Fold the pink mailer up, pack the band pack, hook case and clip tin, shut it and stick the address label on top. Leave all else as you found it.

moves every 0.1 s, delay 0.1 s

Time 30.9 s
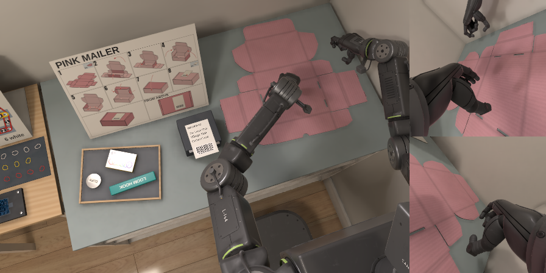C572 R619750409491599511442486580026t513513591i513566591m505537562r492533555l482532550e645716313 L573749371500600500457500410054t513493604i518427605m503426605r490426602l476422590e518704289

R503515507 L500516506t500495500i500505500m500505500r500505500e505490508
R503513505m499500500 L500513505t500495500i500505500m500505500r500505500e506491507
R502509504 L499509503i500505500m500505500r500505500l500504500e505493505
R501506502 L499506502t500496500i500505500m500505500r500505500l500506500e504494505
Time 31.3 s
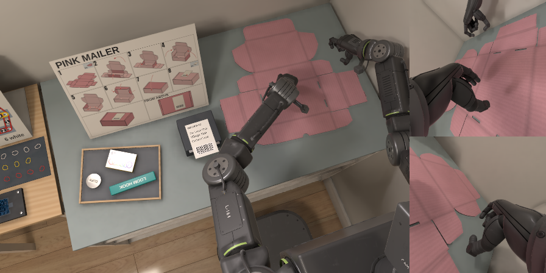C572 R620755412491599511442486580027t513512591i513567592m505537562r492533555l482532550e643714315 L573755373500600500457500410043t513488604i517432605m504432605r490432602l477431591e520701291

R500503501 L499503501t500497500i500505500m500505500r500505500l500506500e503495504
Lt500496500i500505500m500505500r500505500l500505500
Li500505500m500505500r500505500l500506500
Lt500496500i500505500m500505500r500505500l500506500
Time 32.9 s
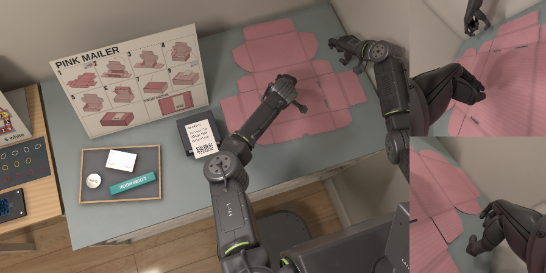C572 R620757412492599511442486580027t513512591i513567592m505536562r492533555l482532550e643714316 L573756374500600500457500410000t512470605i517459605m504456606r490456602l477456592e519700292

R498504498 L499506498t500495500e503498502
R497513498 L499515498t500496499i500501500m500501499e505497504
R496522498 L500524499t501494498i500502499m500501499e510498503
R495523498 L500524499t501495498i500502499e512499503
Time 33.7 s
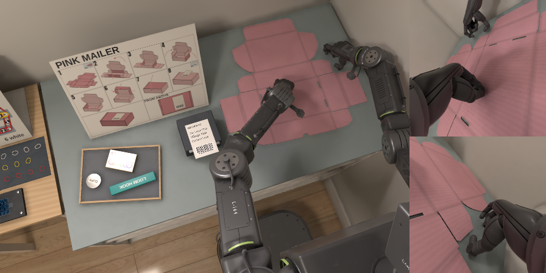C572 R619765411492599512442486580027t513512591i513567592m505536562r492533555l482532550e640714316 L573764374501600500457501410000t512466604i518458605m504459605r490458602l477456592e523699293

R498507500 L499514499t505467481i498519490m501509495
L499515499t506465478i497520490m501509495
L499514501500500501500t506469480i496514492
Li498513492
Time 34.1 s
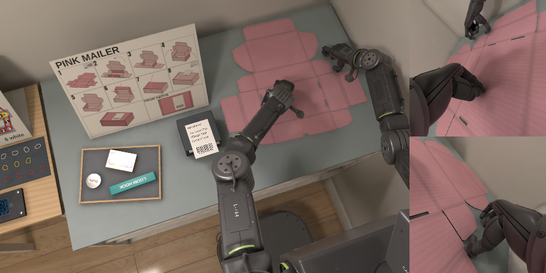C572 R618767411492599512442486580027t513512591i513567592m505536562r492533555l482532550e640713317 L574765374501600501456501410000t511454600i517466602m503463602r490458602l477456592e524699293

Lt506478484
Li499511494
L494511497t506478485
R499500500
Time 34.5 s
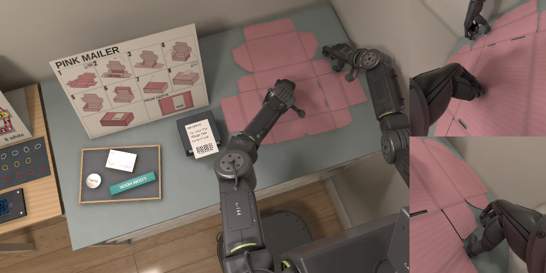C572 R618767411492599512442486580027t513512591i513567592m505536562r492533555l482532550e640714317 L574765374500600501456501410000t512454599i517467601m503464601r490459601l477456592e524699293

R498500500 Lt505480487i499510494m501504499
R495500500 Lt504486493i500506496m501501500
R493500499 Lt502494498i501501497m500499501
R493500499 Lt501502503i502497499m500497502
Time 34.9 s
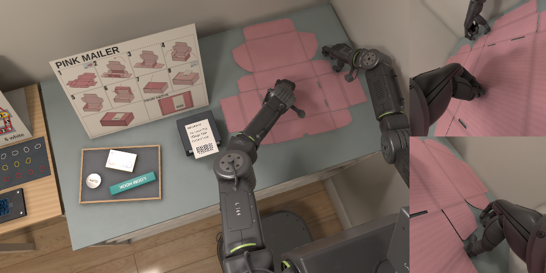C572 R618767411492599512442486580027t513512591i513567592m505536562r492533555l482532550e639714317 L574765374501600501456501410000t512454600i517467601m504465601r490459602l477456592e524699293

R494499499499499501500 Lt501495499i501501498m500499501
R495496500499500503500 Lt503484490i498507497m500502499
R496492500498500507500t504500500 Lt504480484i497511495m501505498
R496488500498500512500 Li497511495
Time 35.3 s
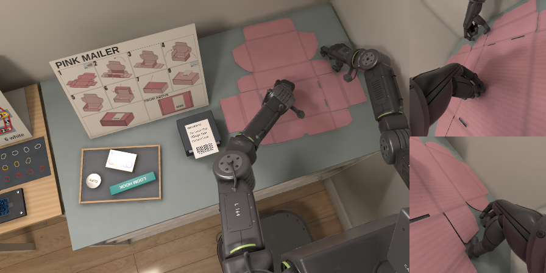C572 R616767411490599511442485580027t510512591i513567592m505536562r492533555l482532550e639714317 L574765374500600501456501410000t511450599i518465600m504465601r490460601l477456592e524700293

R495483498499500515500t505501500 Lt506484487i499510495m500502500
R492478497501501516500t506501500
R486474496503501514500t507501499 Li499509496
R482473495505502511500t502500500 Li499509496
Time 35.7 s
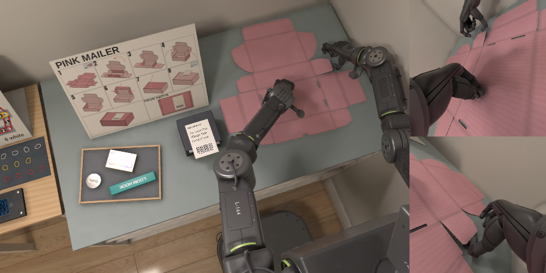C572 R614761410473596510445476580027t514512591i513567592m505536562r492533555l482532550e640715315 L574766374500600501457501410000t511449597i517468600m504467600r490462600l477456592e524699293

R477475493506502508500t498500500
R471480492507502506500 Li499509495
R467487491507502506500 Lt505489493i500507496m500500501
R464494491508501505500 Lt503495499i501503498m500497502
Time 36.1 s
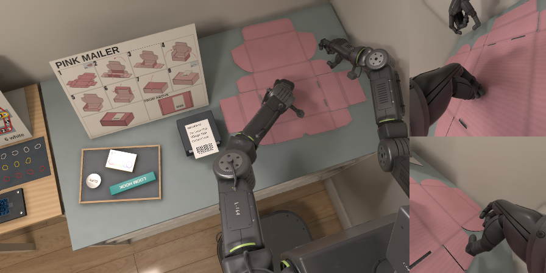C572 R606752408465592518449466579027t514512591i513567592m505536562r492533555l482532550e638720309 L573765374500600501457501410000t511449597i517468601m504467600r490461601l477456592e524699293

R465502491507501504500 Lt502503504i502498500m499495503
R466509491506501501500e488510488 Lt501511507i503493501m499492503
R469516492504501499500e493507491 Lt501513507i503492502m498491504
R474519493502500498500e499503496 Lt501504503i501498500m499495502
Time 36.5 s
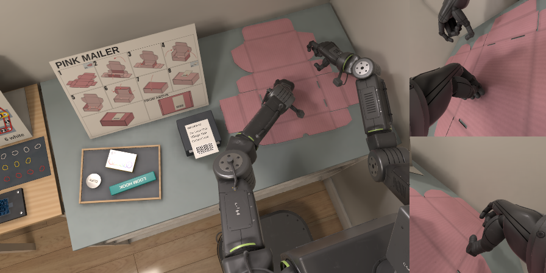C572 R594753405462589525452458577027t513512591i513567592m505536562r492533555l482532550e634724304 L573765374500600501457501410000t511448599i518466600m504465600r490461601l477456592e524700293

R480522495501500497500e500501499 Lt503492494i499507497m500500501
R486522497 Lt502499498i499504500m500499502
Lt505484486i499512495m501504499
R502499500 Lt506485487
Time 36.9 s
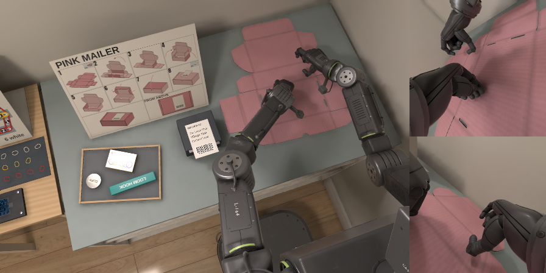C572 R588760404465590527451458576027t513512591i513567592m505536562r492533555l482532550e633725304 L573766374500600501457501410000t511448598i517467600m504465600r490462600l477456592e524699293

R512484502500500502500 Li499509496
R522475504500500503500 Lt506487489i499509495
R528475507498500504500 Lt506487490
R531481508496499502500 Li499509495
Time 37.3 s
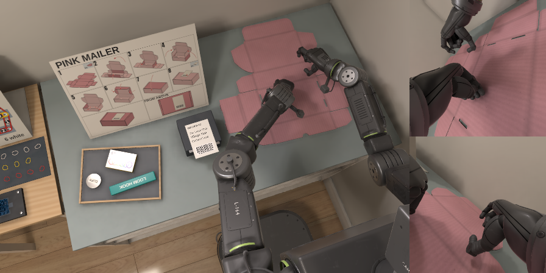C572 R592756405463589527452457576027t513512591i513567592m505536562r492533555l482532550e637724305 L573766374500600501457501410000t511446596i517468600m504466600r490462600l477456592e524699293

R532488508494498499500 Li499509496m500501500
R531496508493498497500
R529500500494499496500 Lt505491494i500505498m500500501
R528499481495499496500 Lt503498498i500501500m500498502
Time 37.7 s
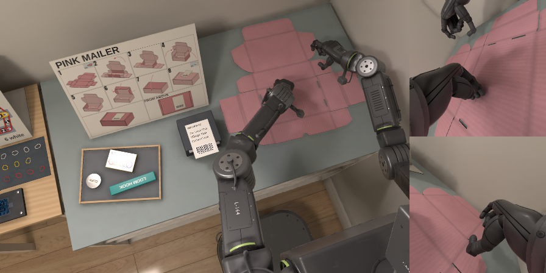C572 R603752407463591520450463578027t513512591i513567592m505536562r492533555l482532550e643720309 L573765374500600501457501410000t511447596i517469600m504466600r490461601l477456592e524699293

R522498462497500496500 Lt502506502i501496502m499495503
R508501447498499495500 Lt501514505i502491505m499493504
R495506441498499493500 Lt500516507i502490505m499492504
R486510439498499492500 Lt499515507i503490504m498492504
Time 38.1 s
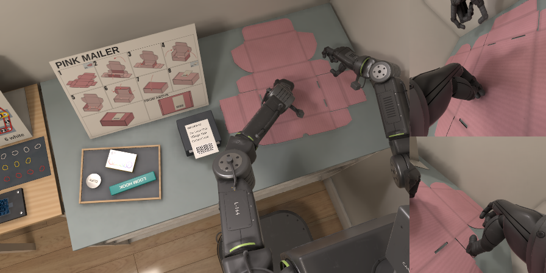C572 R610752395468593517448468579027t513512591i513567592m505536562r492533555l482532550e652726296 L573765374500600501457501410000t511450596i517469600m504467600r490461601l477456592e524699293

R483512439498499492500e504518451 Lt499514508
R482512440498499492500 Li504490503m498491504
R482512440498499492500 Lt499514508i504490503
R482511439497500492500 Lt498515508i504490503
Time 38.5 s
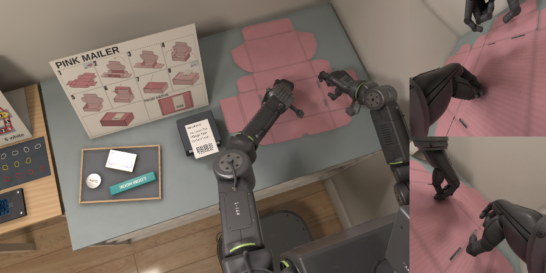C572 R606756374478596515445475579027t513512591i513567592m505536562r492533555l482532550e653732279 L573766374500600501456501410000t511449598i517468599m504466600r490461600l477456592e524699293

R482511439497500492500 Lt499512506i503492503m498493504
R482512439497500492500 Lt501499499i501501501m499498502
R484514446498499493500 Lt504488489i499508497m500502500
R487518460498499494500 Lt505485486i499509496m500503499
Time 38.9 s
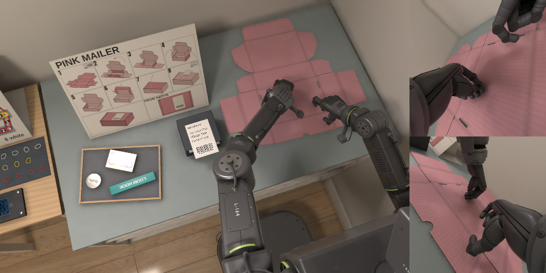C572 R600760353487598513443482580027t513512591i513567592m505536562r492533555l482532550e652734263 L573765374500600501456501410000t511447598i518466600m504465600r490461600l477456592e524699293

R490519476 Lt504487489i499508497
R494518490 Lt505490492i500509496
R496515498 Li500509496m500501501
R498509501
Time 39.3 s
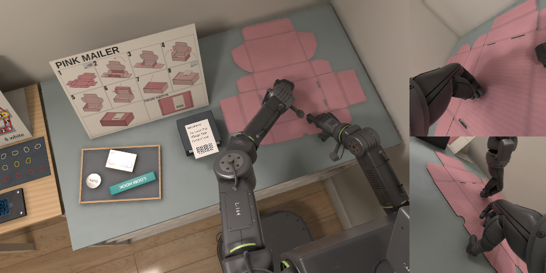C572 R598766345491599512441486580027t513512591i513567592m505536562r492533555l482532550e651734257 L573765374500600501457501410000t511444594i516468600m504467599r490461600l477456592e524699293

Li499509496
Lt505490492i500508496
Lt504495496i500505498m500499501
Lt503502500i501501500m499497502
R499501502 L498511497t501509504i502496503m499495503
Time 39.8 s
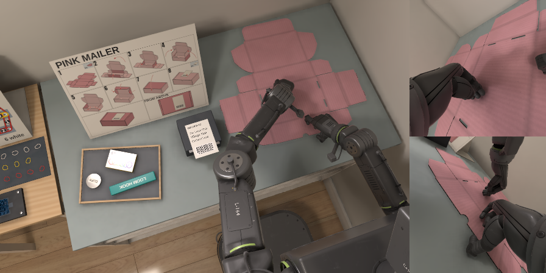C572 R598767345491599511441486580027t513512591i513567592m505536562r492533555l482532550e651734258 L573765374500600501457501410000t511445594i516468601m504467600r490461601l477456592e524699293

R498502504 L498512497t500517507i502490505m498492504
R497502507500499500500 L499513496t499519507i503487506m498491504
R497502508 L499514497
R498501508503499500500 Lt498518508i503488505
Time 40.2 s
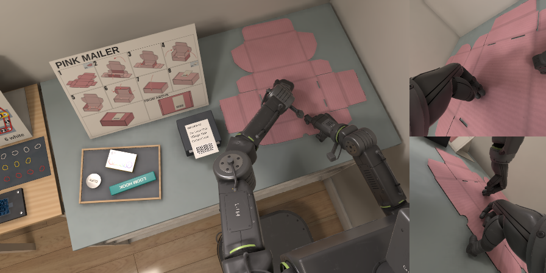C572 R597767346491599511441486579027t513512591i513567592m505536562r492533555l482532550e650734260 L573765374500600501457501410000t512448593i517468601m505469599r490459601l477456592e525699293

R499498504509500502500 Li504488505
R500494503515500504500e501499480 Lt497517509i504488504
R500491501518500505500 Lt497517510i505488504
R500488501520500505500t498502499 Li505488504m497489506
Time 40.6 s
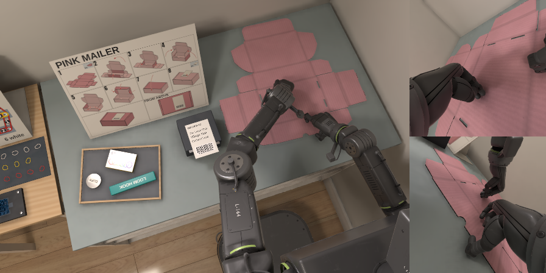C572 R597766347489597521441476577029t515510592i513567592m505536562r492533555l482532550e651734255 L573765374500600501457501410000t512448594i517469600m505469599r490460601l477456592e525699293

R499487501521500505500t497503498 L498513497t496518510i506488504
R499486502522500505500t496504498 Lt496517509
R499484503523500505500t495505498 Li506488504
R498482506520500505500t496505498
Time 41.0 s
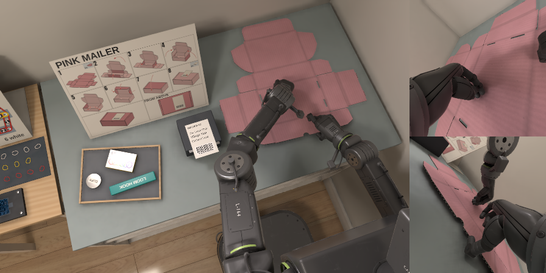C572 R597761348483588544443455569028t514511591i513567592m505536562r492533555l482532550e653732248 L573766374499600501456501410000t511450598i518466599m504466600r490460600l477456592e525699293

R497482510t500501500 Lt498506502i503496502m498495503
R496482516505500501500t501499501 Lt501493495i501503500m499499501
R495483523 Lt503484487i500509497m500501500
R493485527497501498500 Li499508498
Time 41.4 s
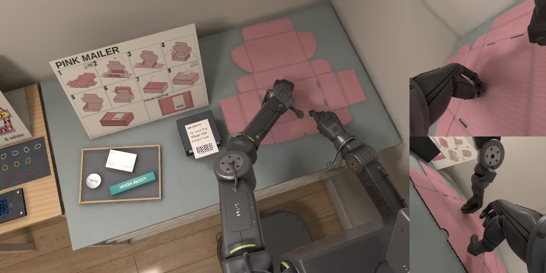C572 R596755352480581556445444562026t512513590i513567592m505536562r492533555l482532550e653733250 L573766374500600502456501410000t512448596i519465599m504466600r490461600l477456592e525699293

R491489531493501498500t501499500 Lt503488491
R490494533489500497500 Lt504491494i501508497
R490500534487500497500 Lt505491494i500507497m500500501
R492504533488500497500
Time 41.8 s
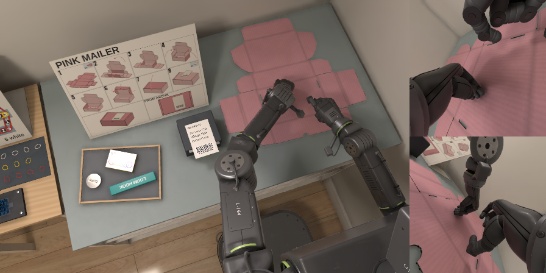C572 R593752362483586549444451567027t513512591i513567592m505536562r492533555l482532550e648735263 L574766374500600501457501410000t510444593i516469599m504467599r490462600l477456592e525699293

R493507528492500498500 Li500508497
R494508523 Lt503495498i501505498m499499501
R495507516 Lt501501503i501502500m499497503
R497506510 Lt501508507i502496502m498494504
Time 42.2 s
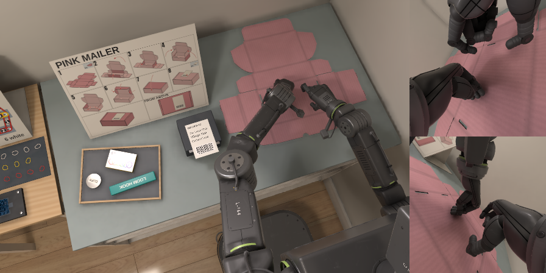C572 R590755371485590541443458571027t513512591i513567592m505536562r492533555l482532550e644735274 L574766374500600501457501410000t510445594i516469599m504467599r490462600l477456592e525699293

R498503505 Lt501516509i503491505m498492505
Lt501519508i503490505m498491504
Lt499518507i503491504
Lt499517507i504491504
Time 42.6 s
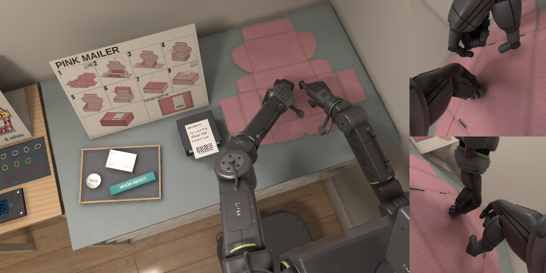C572 R590756373485590541443458571027t513512591i513567592m505536562r492533555l482532550e644735275 L573766374500600501457501410000t511447596i517468599m504467600r490461600l477456592e525699293

Lt498517508m497492504
Lt498517509i504490504m497491505
Lt497516509i505490504
R499502501 Lt499506504i503495503m498495504
R500503502 Lt502495495i500505499m499499502
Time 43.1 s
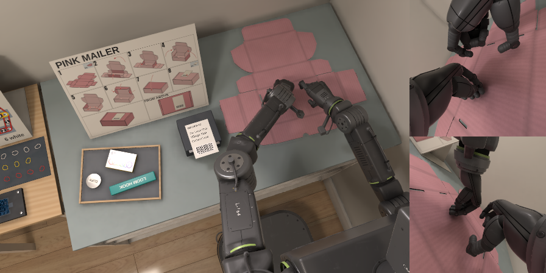C572 R590755373485590541443458571027t513512591i513567592m505536562r492533555l482532550e644735275 L573766374500600502456501410000t511446598i518465599m504465600r490460600l477456592e525700293

Lt501502499i500501501m499498502
Lt504487487i500510496m500502500
Lt505487489i501509497
Li500508497
